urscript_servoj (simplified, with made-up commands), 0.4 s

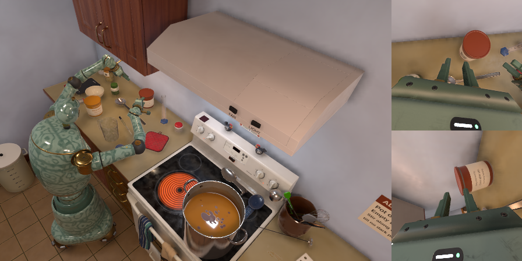R joints 104 19 -84 87 38 -38 -19, 706 74 155, 75 63 -18, -14 -11 -98, 32. L joints 129 38 -85 59 -116 96 -23, 716 301 237, 57 -18 -80, -29 -96 1, 29. Torso joints 203. Base. Camera -95 -1315 1375, 51 51 -69, 75 -66 7
right: servoj([1.8126, 0.3251, -1.4584, 1.5241, 0.6704, -0.6667, -0.3232])
right: rq_move(182)
left: servoj([2.2449, 0.6669, -1.4820, 1.0283, -2.0204, 1.6779, -0.4028])
left: rq_move(188)
set_torso([0.203])
set_base([0.000, 0.000, 0.0000])

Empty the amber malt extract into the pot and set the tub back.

right: servoj([1.8152, 0.2773, -1.4657, 1.4543, 0.6737, -0.6162, -0.3667])
left: servoj([2.2385, 0.6477, -1.4809, 0.9665, -2.0160, 1.6624, -0.4431])
set_base([0.000, 0.000, -0.0001])
